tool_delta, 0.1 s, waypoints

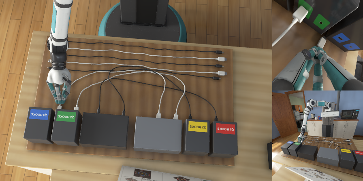R -328 1380 416, -5 69 -73, -93 22 28, 2, tips 0 -11 150, 7 -3 150, 8 8 152, -2 5 150, -6 -4 151. Base. Camera 1412, 0 95 31, 100 0 0

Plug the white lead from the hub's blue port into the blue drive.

R478509489500500500516t500522487i475509485m481476482r514479485l525510484 B500500500
